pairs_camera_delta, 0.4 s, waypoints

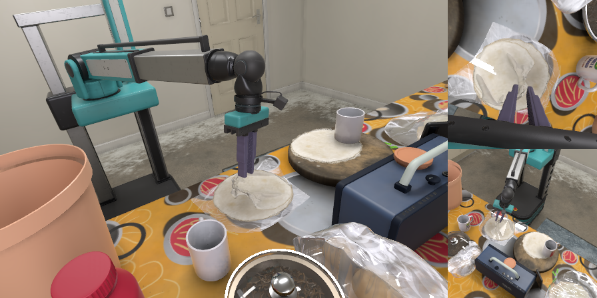R 59 58 712, 0 93 37, -65 28 -70, 20. Camera 1246, -12 -86 -50

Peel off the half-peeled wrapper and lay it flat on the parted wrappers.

position x=-38 y=+34 z=-9 rotation rx=+20.2 ry=+9.0 rz=-15.6
